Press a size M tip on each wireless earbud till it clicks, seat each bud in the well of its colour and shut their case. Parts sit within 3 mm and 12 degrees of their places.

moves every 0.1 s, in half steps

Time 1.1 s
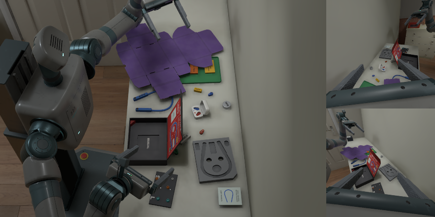C553 R482809426545552573582508443128e413840342 L499809573544546423413501451128e447854653

R498498500 L498498500
B497498499
B488492497
B477483493
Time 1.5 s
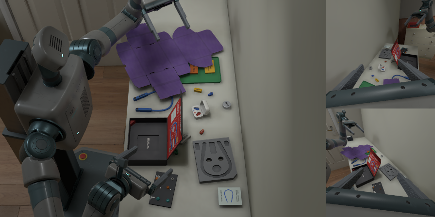C553 R480809425545552572582509443128e411840341 L498810572543546422412500452128e445854652

B465475490
B456469488
B449465487
B447463485
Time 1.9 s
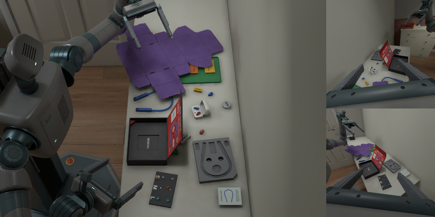C553 R455808412548552571580508440128e386840333 L478809559540546421411501455128e431854642

B448463485
B451465486
B457470488
B466476490
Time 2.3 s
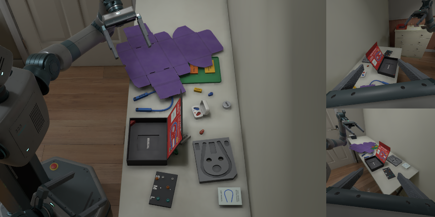C553 R429808400551551569577508437128e357840323 L458808545538546420409501458128e413854631

B477484493
B489492497
hold
hold
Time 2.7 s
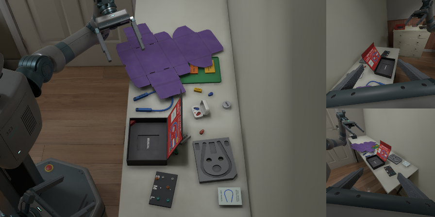C553 R424809398551552569577508436128e347840321 L454809543537546419409501459128e408854628

hold
hold
hold
hold
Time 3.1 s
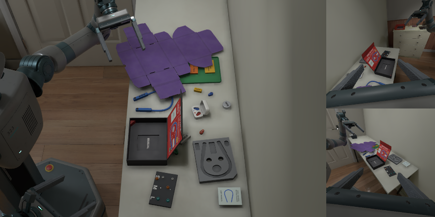C553 R424808398551552569577508436128e348840321 L454809543537546419409501459128e408854628

hold
hold
L506506491500500500460
L516514477500498500460
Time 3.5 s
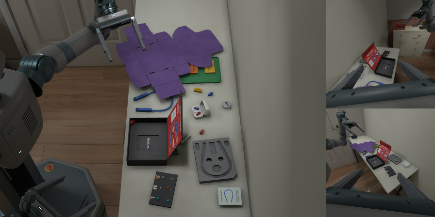C553 R424809398551552569577508436128e348840321 L454809543537546419409501459113e408854628

L532530455502496502460
L548542434502494502460
L559554413503492504460
L563560401503490504487
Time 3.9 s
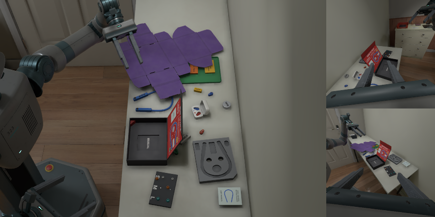C553 R424809398551552568577508436128e348840321 L462816533538548421410500456045e409852628

L555556404503490504500
L542546413504490501500
L532538423502490502500e504408522
L526534432502490502500e507408517
